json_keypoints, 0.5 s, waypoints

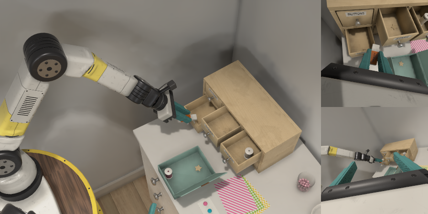R 451 -336 1242, 62 76 -18, 69 -64 -34, 110. L 709 70 937, 58 -23 -78, -36 -93 1, 21. Camera 304 -673 2350, 20 49 -85, 89 -46 -5
{"right": {"points": [377.1, -428.2, 1263.5, 406.4, -294.9, 1264.2, 496.5, -377.9, 1220.5]}, "left": {"points": [639.9, 96.8, 1030.7, 701.9, 50.6, 936.8, 716.5, 88.9, 936.5]}}

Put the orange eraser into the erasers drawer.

{"right": {"points": [377.1, -428.8, 1263.3, 406.4, -295.5, 1264.0, 496.5, -378.4, 1220.4]}, "left": {"points": [701.8, 89.1, 998.0, 778.3, 77.9, 904.7, 776.4, 111.0, 905.1]}}
